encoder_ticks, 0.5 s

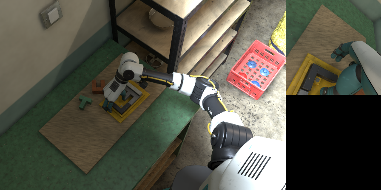R joints 11 53 94 82 -80 -51, 431 -418 75, -1 0 -100, 58 82 0, 70, tips 15 4 124, 24 89 125, 7 89 125, -10 41 63, -22 39 56. Torso joints 431. Base. Camera 228 160 1295, 7 -46 -88, -98 -18 2
2169,2650,3112,2984,1141,1468,70,15,4,124,24,89,125,7,89,125,-10,41,63,-22,39,56,431,0,0,2048

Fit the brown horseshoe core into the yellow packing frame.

2329,2545,2924,2741,1205,1653,71,15,4,124,24,90,125,6,90,126,-10,40,66,-21,39,59,431,0,0,2048
